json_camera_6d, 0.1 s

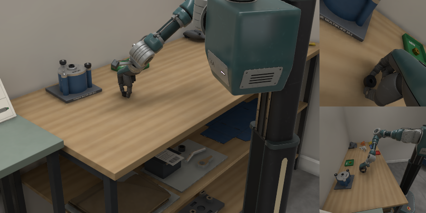R -136 -54 1686, -1 89 46, -55 -39 74, 12, tips 15 28 124, 15 66 125, 7 45 63, -10 43 56, -22 42 51. Base. Camera 731, 1 -89 -45
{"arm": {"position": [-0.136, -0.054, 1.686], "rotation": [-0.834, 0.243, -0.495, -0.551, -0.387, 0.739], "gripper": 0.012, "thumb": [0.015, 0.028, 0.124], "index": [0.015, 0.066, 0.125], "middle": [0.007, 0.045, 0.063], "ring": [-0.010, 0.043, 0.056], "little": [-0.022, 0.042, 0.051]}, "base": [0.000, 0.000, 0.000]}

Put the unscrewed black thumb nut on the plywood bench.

{"arm": {"position": [-0.136, -0.053, 1.687], "rotation": [-0.834, 0.245, -0.495, -0.552, -0.385, 0.739], "gripper": 0.015, "thumb": [0.015, 0.026, 0.124], "index": [0.015, 0.068, 0.125], "middle": [0.007, 0.045, 0.063], "ring": [-0.011, 0.044, 0.055], "little": [-0.022, 0.042, 0.051]}, "base": [0.000, 0.000, 0.000]}
